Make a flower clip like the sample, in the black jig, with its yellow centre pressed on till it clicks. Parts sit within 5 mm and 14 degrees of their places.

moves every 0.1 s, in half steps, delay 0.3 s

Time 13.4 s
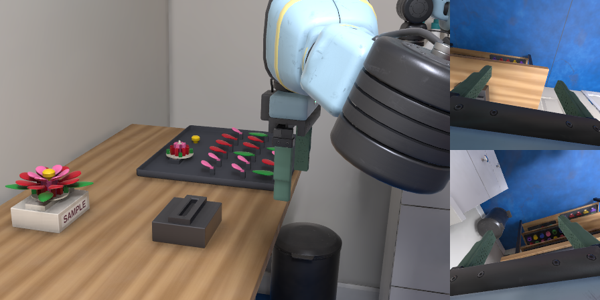C518 R608574578501600500467500406110e684522566 L522571427501600500467500406110e533526351

hold
R500494500 L500494500e496512499
R500482500e502486499 L500480500e491520504
R500466500501500502500e502474501 L500464500501500502500e490516509
R500452500e502466501 L500452500e493504512
R500448500e501466502 L500448500e495494512
R500458500e499472504 L500458500e499490511
R500460500e501470504 L500460500e500484508
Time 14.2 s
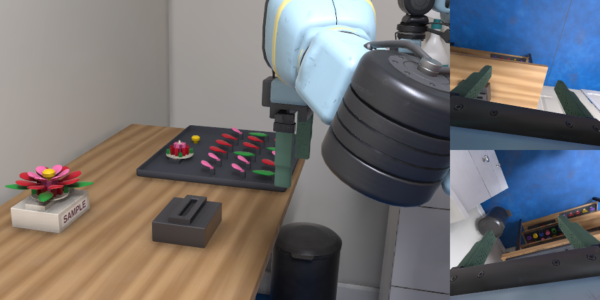C518 R608568578500600500467500406110e684519566 L522564427500600500467500406110e532529352

R500462500e501470504 L500462500e502480508
R500464500e501472504 L500464500e502480508
R500468500e500476506 L500468500e504484507
R500472500e500476508 L501472502e506484507
R500484500e498482507 L498486501e505492505
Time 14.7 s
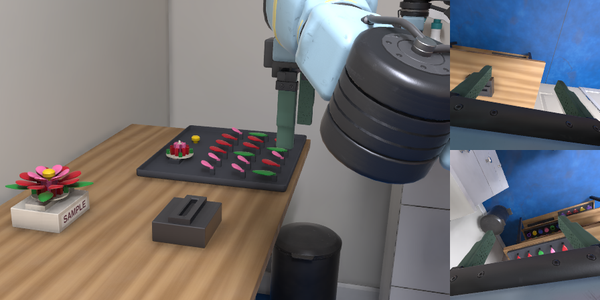C518 R608556578500600500467500406110e684510567 L522552427500600500467500405110e531525355

R500500500499500498500 L498502501499500498500e502508506
hold
hold
hold
hold
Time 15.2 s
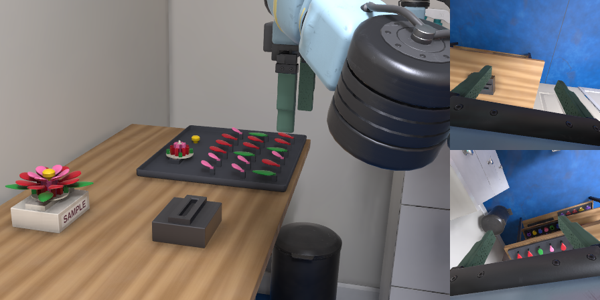C518 R608552578501600500467500406110e684505569 L522549427501600500467500405110e532523357

B501499501
B505496506
B511490513
B518484520
B524478526
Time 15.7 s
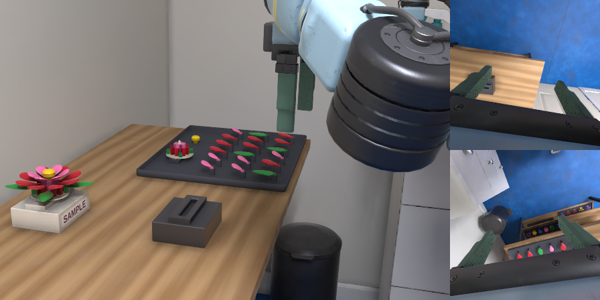C518 R608552578500600500467500406110e684505569 L522548427501600500468500405110e532523357

R497502505 B529474532
B533471537
B536469541
B537468542
B538467542
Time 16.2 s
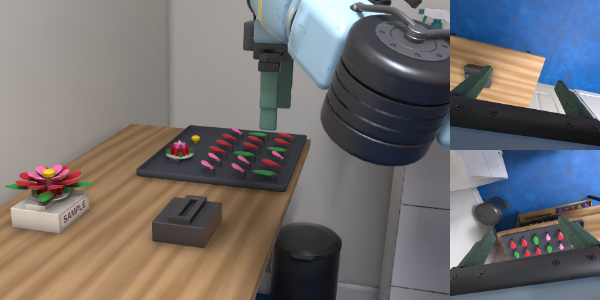C518 R582552589500600500478500402110e658505589 L513548430501600500478500402110e531523361

B537468541
B535469540
B532472536
B527476531
B522481525
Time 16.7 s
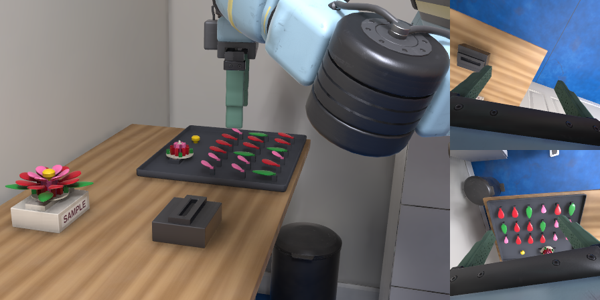C518 R546552599501600500492500400110e626505608 L501548431501600500493500400110e530523365

B516486519
B509491511
hold
hold
hold
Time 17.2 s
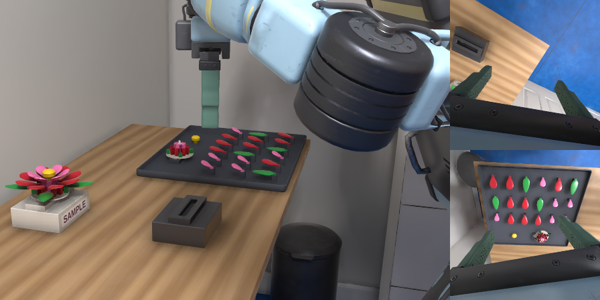C518 R520552603501600500503500400110e595505621 L493548431501600500503500400110e528523369

hold
hold
hold
hold
hold
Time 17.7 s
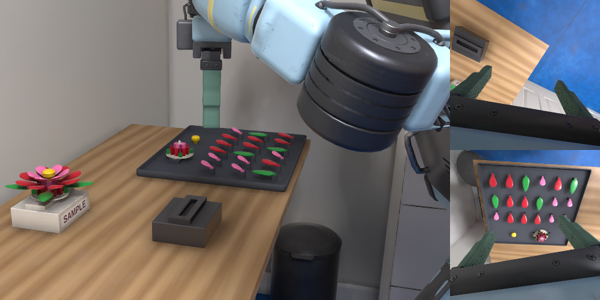C518 R521552603501600500502500400110e595505621 L493548431501600500503500400110e528523369

hold
hold
R498502501
R495506505498502501500
R490516511496508501500e495522505
R482528517493512504500e490540509
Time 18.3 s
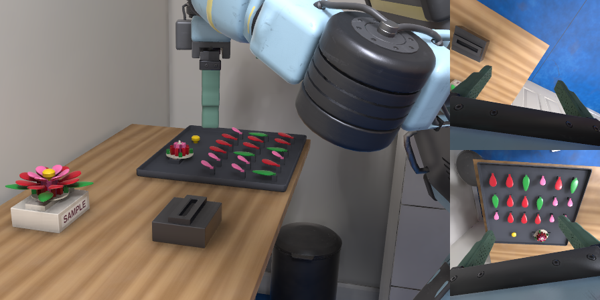C518 R521552603500600500502500400110e595505621 L493548431501600500503500400110e528523369

R472540520491514504500e484554510
R464552520490516503500e480560509
R457564517490518501500e469564506
R449572511490518501500
R440576499492516500500e446574498
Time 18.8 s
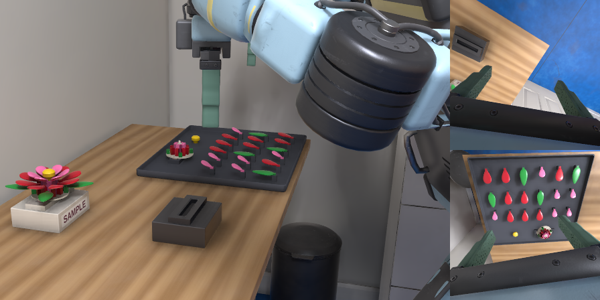C518 R515561607498600493491493401110e591516623 L494548431501600500503500400110e528523369

R433578489493514498500e433568489
R424576477498512499500e423562481
R423574468501508498500e419556474
R426562464505506497500e422542469
R428548461508504498500e421528465
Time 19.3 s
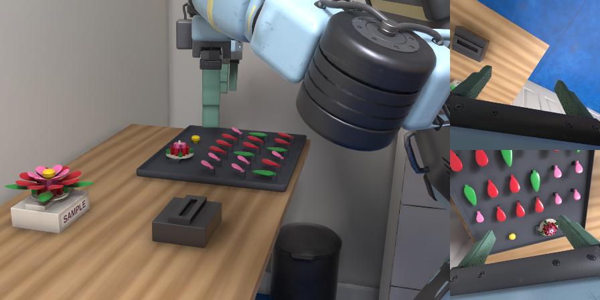C518 R498582606498599487477486404110e575535621 L494548431501600500503500400110e528523369

R434536462510500497500e427516465
R443526463512500499500e438508467
R451516470513500501500e449504470
R461508477511500501500e460500475
R476506486506498500500e475500484
